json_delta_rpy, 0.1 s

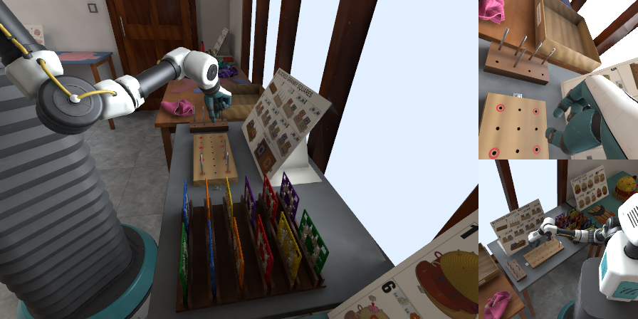R 478 -346 127, 6 2 -100, 94 33 7, 7, tips 15 31 124, 15 63 125, 6 43 74, -10 40 66, -21 39 59. Base. Camera -79 -847 445, 68 48 -56, 59 -81 3

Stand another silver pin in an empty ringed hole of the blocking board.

{"arm": {"position": {"x": 12.8, "y": 21.1, "z": 0.1}, "rotation": {"roll": 0.0, "pitch": 0.0, "yaw": 1.1}, "grip": 0.08}}
